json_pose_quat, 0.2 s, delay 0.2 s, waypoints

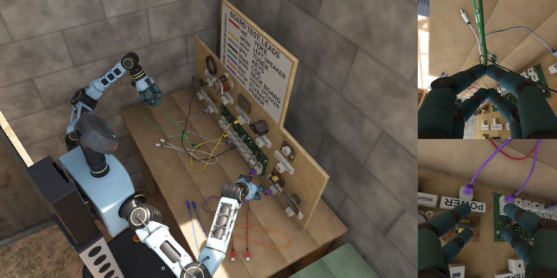R 496 -368 158, 71 13 -69, -18 98 0, 39, tips 19 -28 131, 19 28 131, -19 28 131, -19 -28 131. L 471 235 233, 12 -53 -84, 98 22 0, 0, tips 18 5 132, 19 -9 132, -19 -6 133, -19 5 133. Base. Camera -159 -811 1318, 45 49 -75, 73 -68 0
{"right": {"position": [0.496, -0.368, 0.158], "rotation": [0.389, -0.080, 0.917, 0.037], "gripper": 0.039, "thumb": [0.019, -0.028, 0.131], "index": [0.019, 0.028, 0.131], "middle": [-0.019, 0.028, 0.131], "ring": [-0.019, -0.028, 0.131]}, "left": {"position": [0.471, 0.235, 0.233], "rotation": [0.220, 0.599, 0.750, -0.174], "gripper": 0.000, "thumb": [0.018, 0.005, 0.132], "index": [0.019, -0.009, 0.132], "middle": [-0.019, -0.006, 0.133], "ring": [-0.019, 0.005, 0.133]}, "base": [0.000, 0.000, 0.000]}

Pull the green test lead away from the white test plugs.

{"right": {"position": [0.496, -0.368, 0.157], "gripper": 0.040, "thumb": [0.019, -0.029, 0.131]}, "left": {"position": [0.452, 0.234, 0.292], "rotation": [0.254, 0.590, 0.739, -0.202], "thumb": [0.018, -0.002, 0.129], "index": [0.019, 0.003, 0.127], "middle": [-0.019, 0.008, 0.127], "ring": [-0.019, -0.008, 0.127]}}
